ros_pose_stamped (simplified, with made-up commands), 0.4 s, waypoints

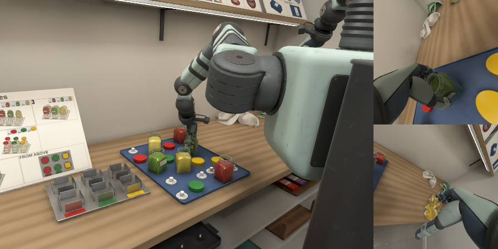R 462 -104 395, 0 0 -100, 100 0 0, 81, tips 13 -10 103, 18 89 104, 3 90 105, -11 90 102. L 569 242 68, -2 -1 -100, -96 28 2, 62, tips 13 -2 104, 18 -78 105, 3 -77 105, -10 -78 102. Base. Camera -428 333 485, 94 -6 -33, -4 -100 7
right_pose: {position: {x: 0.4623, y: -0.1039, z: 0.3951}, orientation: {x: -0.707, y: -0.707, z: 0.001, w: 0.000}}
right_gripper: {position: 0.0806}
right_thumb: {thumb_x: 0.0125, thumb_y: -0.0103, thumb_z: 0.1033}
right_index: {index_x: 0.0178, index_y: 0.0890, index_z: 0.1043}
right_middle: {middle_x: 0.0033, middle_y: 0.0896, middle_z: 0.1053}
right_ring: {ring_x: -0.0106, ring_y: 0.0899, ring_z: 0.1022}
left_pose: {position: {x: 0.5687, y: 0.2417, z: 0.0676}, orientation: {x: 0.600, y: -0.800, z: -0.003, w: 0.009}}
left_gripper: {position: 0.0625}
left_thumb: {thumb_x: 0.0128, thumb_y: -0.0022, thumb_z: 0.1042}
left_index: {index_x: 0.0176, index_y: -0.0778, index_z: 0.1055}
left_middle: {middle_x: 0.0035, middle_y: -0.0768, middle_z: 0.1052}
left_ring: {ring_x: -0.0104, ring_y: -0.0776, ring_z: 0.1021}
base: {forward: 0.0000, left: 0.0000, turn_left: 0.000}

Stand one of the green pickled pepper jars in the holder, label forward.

right_pose: {position: {x: 0.4628, y: -0.1036, z: 0.3951}, orientation: {x: -0.707, y: -0.707, z: 0.001, w: 0.000}}
left_pose: {position: {x: 0.5685, y: 0.2415, z: 0.0602}, orientation: {x: 0.600, y: -0.800, z: -0.002, w: 0.008}}
left_gripper: {position: 0.0366}
left_thumb: {thumb_x: 0.0129, thumb_y: -0.0120, thumb_z: 0.1042}
left_index: {index_x: 0.0176, index_y: -0.0700, index_z: 0.1050}
left_middle: {middle_x: 0.0035, middle_y: -0.0686, middle_z: 0.1052}
left_ring: {ring_x: -0.0104, ring_y: -0.0694, ring_z: 0.1021}
base: {forward: 0.0002, left: 0.0001, turn_left: 0.000}
